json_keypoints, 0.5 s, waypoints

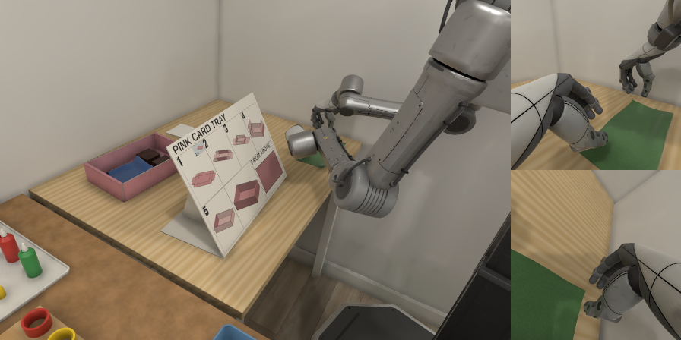R 616 -272 53, -2 -30 -95, 100 3 -3, 30, tips 15 28 134, 25 74 135, 7 74 135, -12 75 131. L 564 -86 57, 5 -68 -73, -90 28 -32, 30, tips 15 -27 135, 25 -74 135, 6 -74 136, -11 -75 131. Base. Camera -32 847 630, 56 -63 -54, -71 -70 7
{"right": {"points": [618.0, -236.5, 167.3, 590.6, -272.9, 53.4, 641.0, -271.6, 52.1], "thumb": [14.8, 27.5, 134.2], "index": [24.9, 74.2, 135.3], "middle": [6.7, 74.1, 135.1], "ring": [-11.8, 74.6, 131.3]}, "left": {"points": [558.0, -4.1, 144.6, 541.0, -78.5, 48.7, 586.5, -92.9, 65.0], "thumb": [14.7, -27.3, 134.6], "index": [24.6, -73.9, 135.5], "middle": [6.3, -74.0, 135.6], "ring": [-11.4, -74.7, 131.2]}, "base": [0.0, 0.0, 0.000]}

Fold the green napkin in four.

{"right": {"points": [540.6, -261.4, 175.9, 533.2, -287.7, 55.9, 587.6, -285.7, 64.7], "thumb": [14.8, 25.5, 134.2], "index": [24.9, 76.3, 135.3], "middle": [6.7, 76.1, 135.1], "ring": [-11.8, 76.6, 131.3]}, "left": {"points": [567.2, -33.3, 154.1, 540.2, -88.1, 47.1, 583.3, -118.3, 66.4], "thumb": [14.5, -25.0, 134.6], "index": [24.7, -76.5, 135.5], "middle": [6.3, -76.5, 135.6], "ring": [-11.4, -77.2, 131.2]}, "base": [-0.1, 0.0, 0.000]}
